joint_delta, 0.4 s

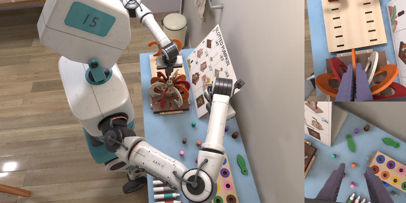R joints 120 59 -100 109 -76 95 -130, 443 -280 304, 14 0 -99, 0 -100 0, 47. L joints 102 23 -106 107 -90 89 -27, 421 119 151, 9 24 -97, 94 -34 0, 5. Torso joints 393. Base. Camera 83 -537 1138, 16 47 -87, 91 -41 -6

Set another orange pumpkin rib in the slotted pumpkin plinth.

L499500499500499499501514
